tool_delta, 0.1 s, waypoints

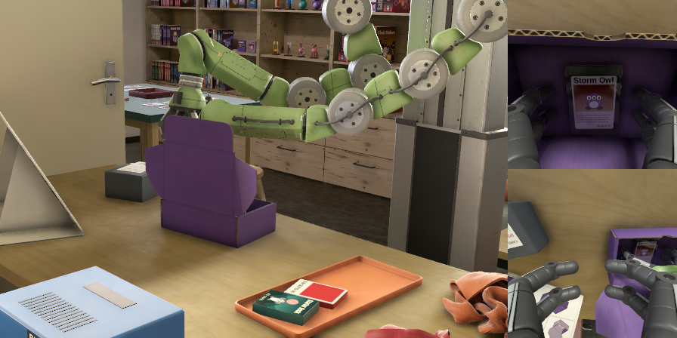R -174 351 1665, -12 98 -17, 82 0 -57, 30, tips 18 -23 130, 18 23 130, -18 23 131, -18 -23 130. L -80 507 1518, 0 100 0, 82 0 -58, 110, tips 18 63 146, 18 -63 146, -18 -63 146, -18 69 146. Base. Camera 1283, 1 24 97, 100 -2 0

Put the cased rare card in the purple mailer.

R500500500500500500501i500500500m500500500r500499500 L501502500500500501496t501498500i500502501m500502500r500494501 B500501500
